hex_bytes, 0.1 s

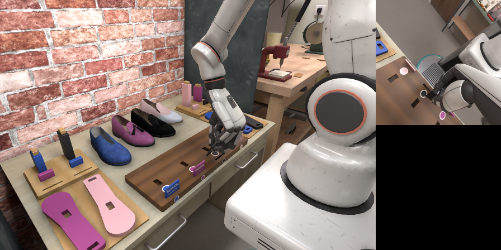R 91 410 624, -34 94 9, 80 34 -49, 0, tips 21 57 176, 33 78 178, 8 77 178, -14 61 79, -31 60 72. Base. Camera 495, 0 48 88, 100 0 0

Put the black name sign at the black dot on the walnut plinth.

8588497F582C82989BFFF800800800800800800800800800800800800800800800800800800
